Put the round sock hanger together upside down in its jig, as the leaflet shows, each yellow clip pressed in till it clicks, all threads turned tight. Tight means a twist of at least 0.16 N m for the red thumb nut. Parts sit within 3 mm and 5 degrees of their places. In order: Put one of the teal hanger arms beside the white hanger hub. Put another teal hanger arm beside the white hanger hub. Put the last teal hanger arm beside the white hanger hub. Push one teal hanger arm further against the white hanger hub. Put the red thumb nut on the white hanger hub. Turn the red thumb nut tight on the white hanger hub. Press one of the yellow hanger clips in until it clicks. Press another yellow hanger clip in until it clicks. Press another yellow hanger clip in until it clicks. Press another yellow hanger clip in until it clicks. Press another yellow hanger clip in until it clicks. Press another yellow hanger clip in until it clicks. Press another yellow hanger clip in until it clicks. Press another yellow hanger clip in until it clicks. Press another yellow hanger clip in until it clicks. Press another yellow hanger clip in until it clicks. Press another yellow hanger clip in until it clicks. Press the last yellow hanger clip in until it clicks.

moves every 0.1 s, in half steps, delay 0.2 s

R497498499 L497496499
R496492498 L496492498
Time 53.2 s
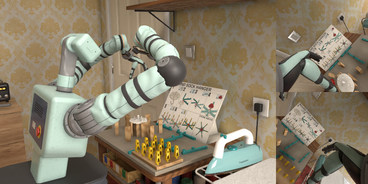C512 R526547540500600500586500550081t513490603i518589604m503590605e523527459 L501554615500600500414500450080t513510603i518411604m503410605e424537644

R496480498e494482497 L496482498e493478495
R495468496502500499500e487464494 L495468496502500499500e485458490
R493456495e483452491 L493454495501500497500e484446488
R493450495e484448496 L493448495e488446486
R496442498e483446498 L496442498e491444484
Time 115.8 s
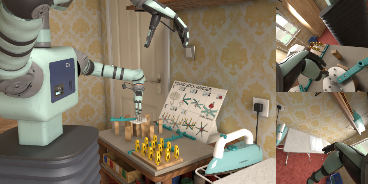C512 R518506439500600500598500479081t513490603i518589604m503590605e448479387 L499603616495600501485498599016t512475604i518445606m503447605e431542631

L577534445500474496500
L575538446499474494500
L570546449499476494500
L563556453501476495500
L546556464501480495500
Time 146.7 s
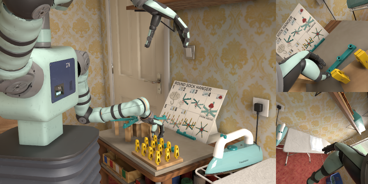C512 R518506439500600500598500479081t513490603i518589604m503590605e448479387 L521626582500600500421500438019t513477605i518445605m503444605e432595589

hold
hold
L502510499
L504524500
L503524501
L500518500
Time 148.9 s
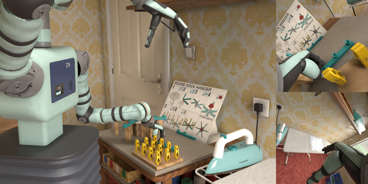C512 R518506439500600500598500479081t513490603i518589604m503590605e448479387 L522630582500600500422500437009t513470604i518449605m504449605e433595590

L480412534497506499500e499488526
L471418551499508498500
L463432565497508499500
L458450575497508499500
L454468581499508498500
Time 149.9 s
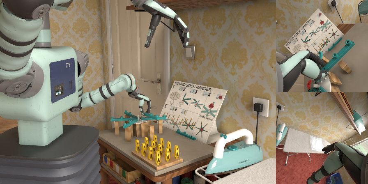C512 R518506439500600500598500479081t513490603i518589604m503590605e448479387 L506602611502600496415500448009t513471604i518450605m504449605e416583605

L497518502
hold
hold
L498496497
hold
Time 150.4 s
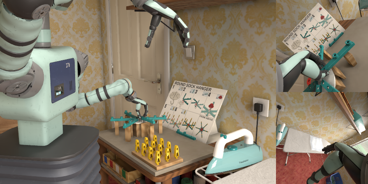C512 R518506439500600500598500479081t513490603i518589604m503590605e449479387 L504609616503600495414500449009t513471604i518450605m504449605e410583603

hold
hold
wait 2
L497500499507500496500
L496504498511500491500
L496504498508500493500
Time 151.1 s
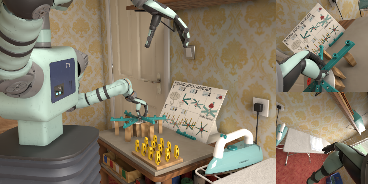C512 R518506439500600500598500479081t513490603i518589604m503590605e449479388 L504609616503600496414501449009t513471604i518450605m504449605e410583603

L498504497
L499508498
L497510499
L497508499
hold
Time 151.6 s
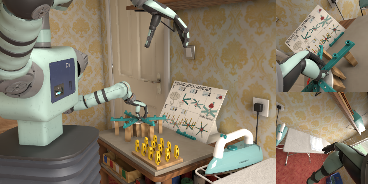C512 R518506439500600500598500479081t513490603i518589604m503590605e449479387 L503611616507600501414506450009t513471604i518450605m504449605e408585600

L499498498
hold
hold
L498498501
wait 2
L497496499t501489497i499508497m500505498
L497494499t500496499i500503499m500502499
Lt500501500i500499500m500499500
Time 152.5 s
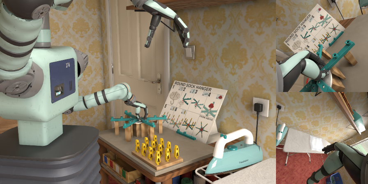C512 R518506439500600500598500479081t513490603i518589604m503590605e449479387 L503613616507600501414506450009t513471604i518450605m504449605e408585599

L499492498i500499500m500498500
L499472498t500501500i500498500m500498500
L506452499t500502500i500498500m500497500
L538452490501500502500t500503500i500497500m500497500
L572464482i500497500
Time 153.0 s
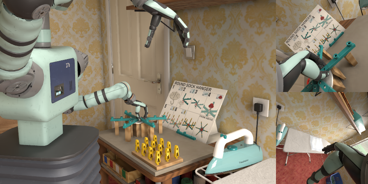C512 R518506439500600500598500479081t513490603i518589604m503590605e449479388 L503610616507600501414506449013t513473604i518448606m503447605e408584600

L594486479499498503500
L600502477499498503500t500501500
L599512476499500503500
L596518475499500503500t500501500
L595522476
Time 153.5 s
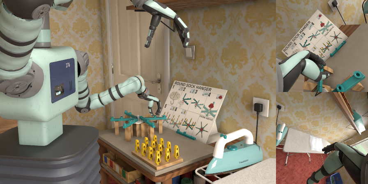C512 R518506439500600500598500479081t513490603i518589604m503590605e449479387 L523604611504600500414504449019t513476604i518444606m503444605e431586604

L592528475501500502500
L592534475
L590540476500498500500
L582548478500498500500
L570552481500500500500
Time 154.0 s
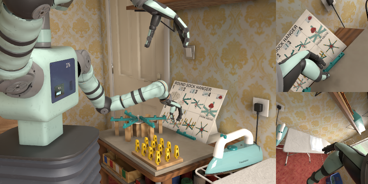C512 R518506439500600500598500479081t513490603i518589604m503590605e448479387 L550612605501600500414501448020t513477604i518444606m503444605e457586598

L541546488
L516538496
L502520499
L497504499
hold
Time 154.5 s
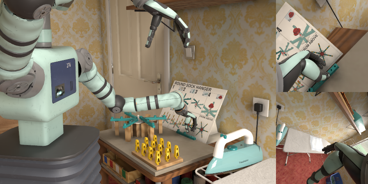C512 R518506439500600500598500479081t513490603i518589604m503590605e448479387 L566625601499600500415499448020t513477604i518444606m503444605e471583591

hold
L499498498
hold
hold
hold
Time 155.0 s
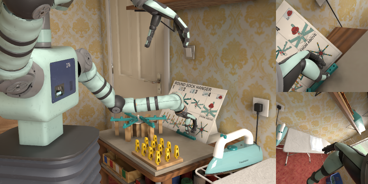C512 R518506439500600500598500479081t513490603i518589604m503590605e448479387 L566626601500600500415500448020t513477604i518444606m503444605e471583591

L499510498
L502522496
L501522497
L500518500
L498510501
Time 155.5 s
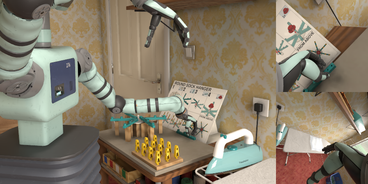C512 R518506439500600500598500479081t513490603i518589604m503590605e448479387 L566630601500600500415500448020t513477604i518444606m503444605e472584590

hold
hold
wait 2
L499498498t500497500i500504500m500503500
L499500498t500495500i500506500m500505500
Li500506500m500505500
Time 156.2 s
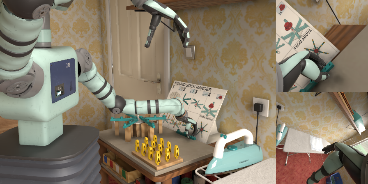C512 R518506439500600500598500479081t513490603i518589604m503590605e448479387 L566632601500600500415500448020t513477604i518444606m503444605e472584590

Lt500495500i500507500m500505500
Lt500501500i500502500m500505500
Lt500496499i499504498m500501499
L497496499t501489496i499507497m500502498
L497492499t502482494i499510496m500503498
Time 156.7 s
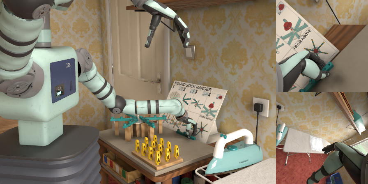C512 R518506439500600500598500479081t513490603i518589604m503590605e448479387 L567632601500600500415500448011t513474605i518450606m503450606e472584590

L501474502500502500500t502482494i499510496m500504498
L502452508500506500500i499511496m500505498
L497434523503518501500
L485424538503528501500
L466428545500532500500
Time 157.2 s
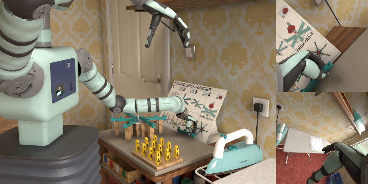C512 R518506439500600500598500479081t513490603i518589604m503590605e448479387 L567627602500600500414500449009t513472604i517451605m503450605e472583591

L448436550500534500500
L435446551502536499500
L427454549502536499500
L420460546500534500500
L417466545501534502500
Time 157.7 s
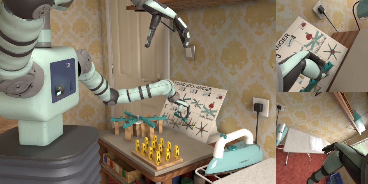C512 R518506439500600500598500479081t513490603i518589604m503590605e448479387 L557610614501600502403501478009t513472604i517451606m503450605e461577607

L415470544501534502500
L413474541501534502500
L411480537501534502500t501485495
L408486537501534502500
L406494533503536501500e433490504
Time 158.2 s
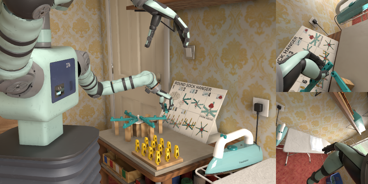C512 R518506439500600500598500479081t513490603i518589604m503590605e448479387 L535602626502600503401501510009t513472604i517451606m503450605e440569619

L406502526503534501500e438498496
L411514514501532502500e442502492
L421526504501530502500
L451530498501518502500
L480530498499506503500
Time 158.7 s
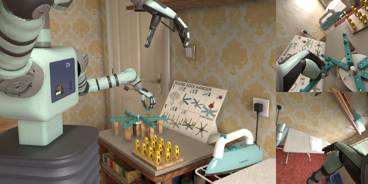C512 R518506439500600500598500479081t513490603i518589604m503590605e449479387 L510602634503600505409501542009t512472604i517451606m503450605e421567620

L495518499
hold
hold
hold
hold
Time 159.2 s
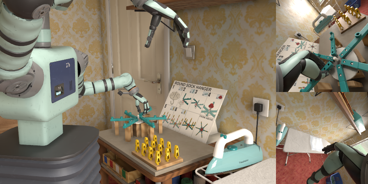C512 R518506439500600500598500479081t513490603i518589604m503590605e449479387 L504609634502600504413500549009t512472604i517451606m503450605e417569618

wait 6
L498494497
hold
hold
hold
L495500496498502497500
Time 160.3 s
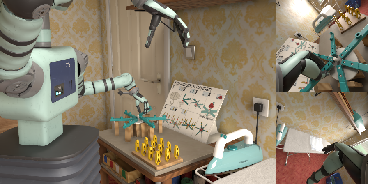C512 R518506439500600500598500479081t513490603i518589604m503590605e449479387 L504608634502600504413500549009t512472604i517451606m503450605e417569618

L494504494496502493500
L495506496
L497506499
L499508498t500485495
L499510498
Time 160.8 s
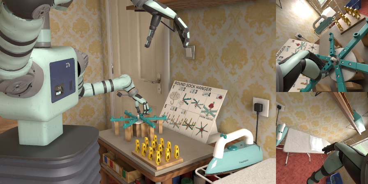C512 R518506439500600500598500479081t513490603i518589604m503590605e449479387 L504610634505600502413503550009t512472604i517451606m503450605e417570617

L497506499
L497502499
hold
hold
hold
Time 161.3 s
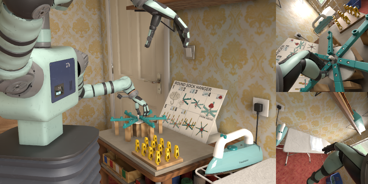C512 R518506439500600500598500479081t513490603i518589604m503590605e449479387 L504613634505600502413503550009t511472604i517451605m503450605e417572616

hold
hold
L499498498500498500500
L497498499500496500500
L497498499500496500500t502484494i500511496
L497498499500496500500
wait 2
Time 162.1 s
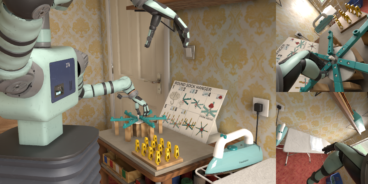C512 R518506439500600500598500479081t513490603i518589604m503590605e449479387 L504613634505600503412503547009t511472604i517451605m503450605e417572616

hold
L497494499502498499500
hold
L499494498499498498500
hold
L499496498500498500500t503485495
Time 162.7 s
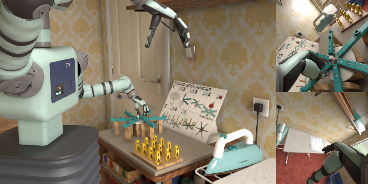C512 R518506439500600500598500479081t513490603i518589604m503590605e449479387 L503612634505600503411503546009t511472604i517451606m503450605e416572616

hold
hold
hold
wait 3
Lt501492498i500505498m500503499
Lt500499500i500501500m500501500
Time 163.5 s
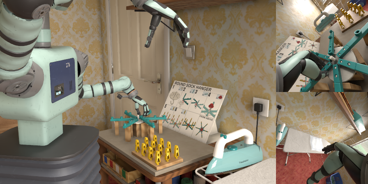C512 R518506439500600500598500479081t513490603i518589604m503590605e449479387 L504612634505600503411503545009t512472604i518451606m503450605e416572615

Lt500501500i500499500m500499500
Lt500501500i500498500m500498500
Lt500502500i500498500m500497500
Lt500502500i500497500m500497500
Lt500503500i500497500m500497500
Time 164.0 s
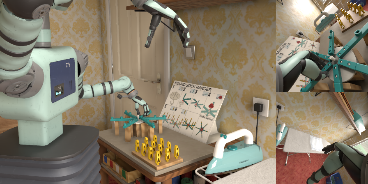C512 R518506439500600500598500479081t513490603i518589604m503590605e449479387 L504612634505600503411503545013t512474605i518449606m503448606e416572615

Lt501502500i500496500
Lt501501500
hold
hold
Lm501500500
hold
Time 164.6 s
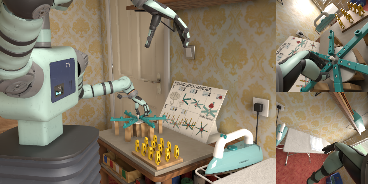C512 R518506439500600500598500479081t513490603i518589604m503590605e449479387 L504612634505600503411503545020t512477605i518444606m503445606e416572615

hold
L496484498
L496464498
L498456497500490500500
L499462491497476499500
L500470484497470499500e482498497
L500474479498466501500e483502494
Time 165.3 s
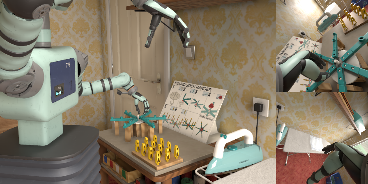C512 R518506439500600500598500479081t513490603i518589604m503590605e449479387 L504606633505600503408503540020t512477605i518444606m504445606e414569617

L500478477497466502500
L499482475498466501500
L498486473498466501500
L499486470498466501500
L499488470498466501500
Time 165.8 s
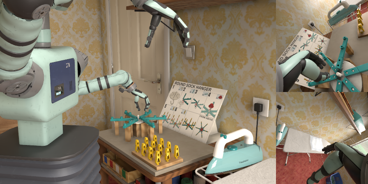C512 R518506439500600500598500479081t513490603i518589604m503590605e449479388 L504601628503600502400503508020t512477605i518444606m504445606e410569616

L499490470498466501500
L501494469498466501500
L501496469498466501500e512520489
L500500472498466501500e514524485
L500508477498466501500
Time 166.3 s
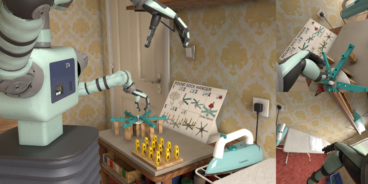C512 R518506439500600500598500479081t513490603i518589604m503590605e449479388 L504599620501600501403501475020t512477605i518444606m504445606e409570614

L500512484498474501500
L499514491498484501500
L498512497500492500500
L497504499
hold
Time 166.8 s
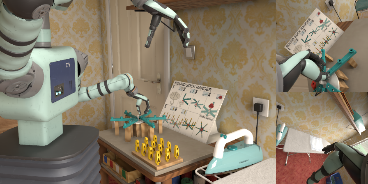C512 R518506439500600500598500479081t513490603i518589604m503590605e449479388 L505602615500600500412500453020t512477605i518444606m504445606e412576610

hold
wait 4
L500512500
L500524500
L500524500
L499520498
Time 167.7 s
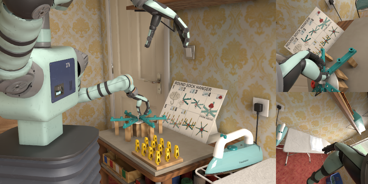C512 R518506439500600500598500479081t513490603i518589604m503590605e449479387 L505604615500600500412500453020t512477605i518444606m504445606e412577609

L497510499
L497500499
hold
hold
Lt500497500i500505500m500504500
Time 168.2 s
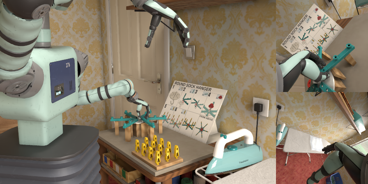C512 R518506439500600500598500479081t513490603i518589604m503590605e449479387 L505609615500600500412500453020t512477605i518444606m504445606e411579607

L497498499t500494500i500507500m500506500
Li500507500m500506500
Lt500495500i500507500m500506500
Lt501497499i500504499m500502499
L500496500t501490497i499507497m500503498
Lt502483494i499510495m500504497
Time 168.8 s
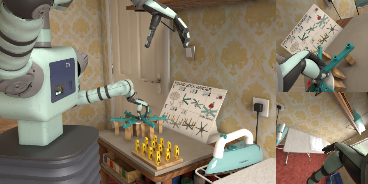C512 R518506439500600500598500479081t513490603i518589604m503590605e449479387 L505610615500600500412500453011t512474605i518451607m504451606e411579607

L497492499t502482493i499510495m500505497
L497478499496498498500t502482494i500511496m500506498
L497466499493498495500i500512496m500506498
L493474500485496490500
L489490501478494485500
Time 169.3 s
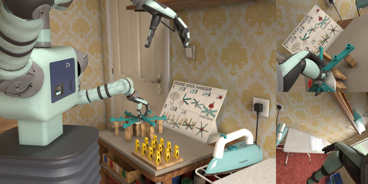C512 R518506439500600500598500479081t513490603i518589604m503590605e449479387 L505607615501600498412500452009t513472604i518451606m504450606e411579608

L492508502481494488500
L496522500
L497516499
L499502498499500498500
hold
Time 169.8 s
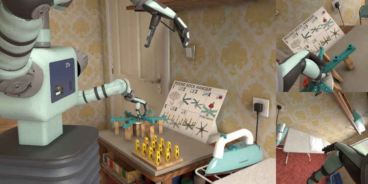C512 R518506439500600500598500479081t513490603i518589604m503590605e448479387 L504608615510599486414501449009t513472605i519451606m503451606e407580605

hold
hold
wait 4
L498500501504498500500
L498504501507496500500
L499506498505498501500
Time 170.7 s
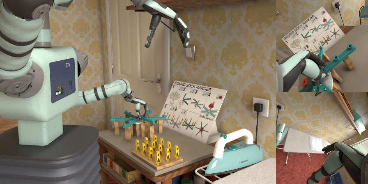C512 R518506439500600500598500479081t513490603i518589604m503590605e449479387 L504608615510598486414501448009t513472605i519451606m503451606e407580605

L499506498
L500508500
L499510498
L497506499
L497502499
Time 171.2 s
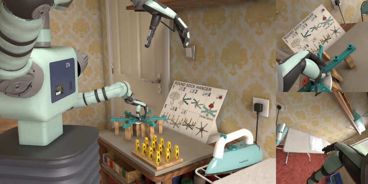C512 R518506439500600500598500479081t513490603i518589604m503590605e449479387 L504611616510599489415502447009t513472605i519451606m503451606e407581603

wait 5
Lt501491498i499506498m500503499
L499496498t500499500i500501500m500501500
Lt500501500i500499500m500499500
Lt500501500i500498500m500498500
L498496501t500502500i500498500m500497500
L498492501t500502500i500497500m500497500
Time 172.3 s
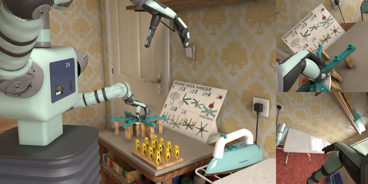C512 R518506439500600500598500479081t513490603i518589604m503590605e449479387 L504612615510599489415503447012t512475605i519450606m503450606e407582603

L497472499t500507499i500491499m500492499
L498452504500496500500t500512499i500487499m500488499
L496448532502484503500t501515500i499484500m500485500
L495454563501472506500t500510500i499489500
L492476583502468508500t500505500
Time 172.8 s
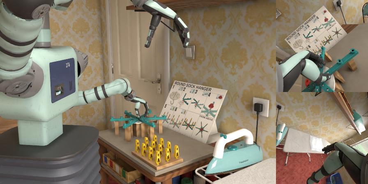C512 R518506439500600500598500479081t513490603i518589604m503590605e449479387 L504606617510599490417502445032t512484604i519439605m503439605e408580605

L493498592505466509500e526496513
L492516595505466509500
L493530592504466507500
L491544586506466506500
L492554574507466508500
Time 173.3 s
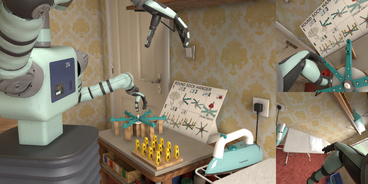C512 R518506439500600500598500479081t513490603i518589604m503590605e448479387 L503604641505600494437498422048t512491604i518431605m503431605e414577610

L493566557507466505500
L495570540507470505500
L496560521505480504500
L497542506504490502500
L497520499503496501500
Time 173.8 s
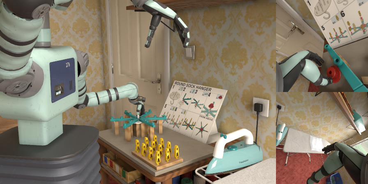C512 R518506439500600500598500479081t513490603i518589604m503590605e448479387 L501622658500600498463499407048t512491604i518430605m503431605e423581608

hold
hold
hold
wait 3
L498508497
L500518496
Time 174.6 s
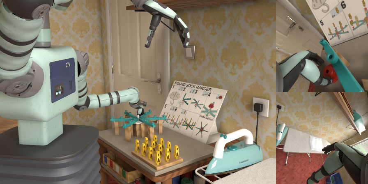C512 R518506439500600500598500479081t513490603i518589604m503590605e449479387 L501626659500600500466500406048t512491604i518430605m503431605e425583607

L502516496
L499512498
hold
L497498499
hold
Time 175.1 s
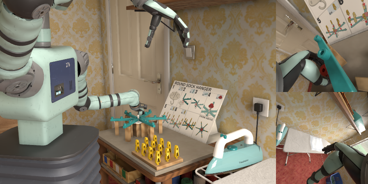C512 R518506439500600500598500479081t513490603i518589604m503590605e449479387 L502630658499600500466499406048t512491604i518430605m503431605e425584606

hold
L499496498t500497500i500503500m500503500
L499498498t500494500i500505500m500505500
Li500505500m500505500
Lt500495500i500505500m500505500
Lt500496500i500505500m500505500
Lt500496500i500505500m500505500
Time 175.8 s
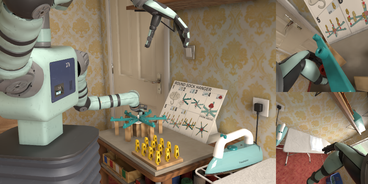C512 R518506439500600500598500479081t513490603i518589604m503590605e449479387 L502631658500600500466500406039t512487605i518435605m503435605e426584606

Lt500496500i500505500m500506500
L497492499t500496500i500505500m500506500
L497474502500498500500t500501500i500505500m500500499
L499452505500496500500t500496499i500502499m500502499
L498428501502492499500t501489498i500504499m500504499
